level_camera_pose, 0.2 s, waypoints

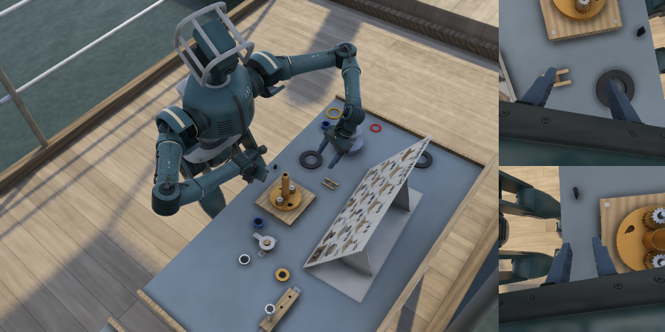R -50 1370 1057, 26 87 43, 85 0 -52, 31. L 204 1343 1104, -46 86 -22, -43 1 90, 72. Base. Camera 1458, -5 78 63, 100 7 0
R487843514526587543585500448031 L551836526454586478457501590072 B500500500

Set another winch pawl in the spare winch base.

R494845524526586543585500448031 L559835536457586474448499585072
